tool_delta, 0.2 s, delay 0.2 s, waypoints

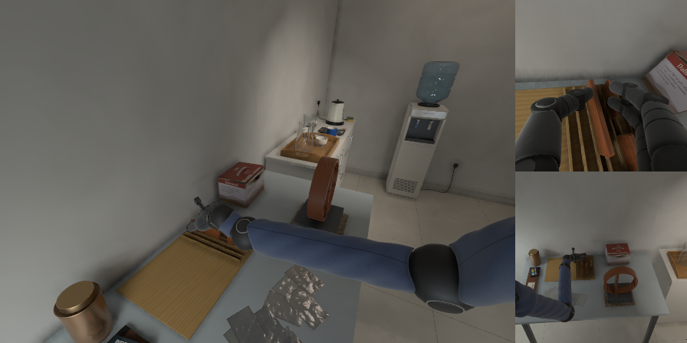R -221 567 725, -46 55 70, 70 -26 66, 24, tips 0 -24 176, 15 23 178, -15 23 178. Base. Camera 657, 0 45 89, 100 0 0

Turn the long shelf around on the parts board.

R499500500500500500499t500500500i500500500m500500500 B500500500
